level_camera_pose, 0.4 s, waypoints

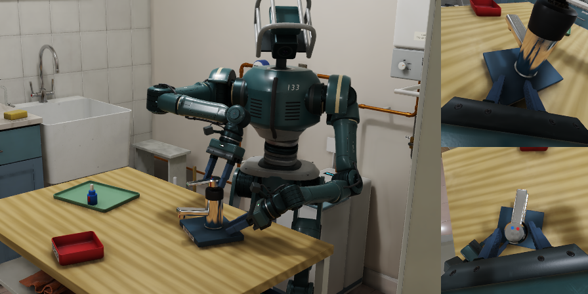R -8 582 1653, -34 88 -32, -69 0 72, 56. L 48 716 1619, -83 53 15, 18 0 98, 40. Base. Camera 753, 1 28 96, 100 -2 0
R498645663466588468431500572056 L512679655417553515518500598040 B500500500

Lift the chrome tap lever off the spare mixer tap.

R498646662467589468429500570015 L513684655420558515518500598040
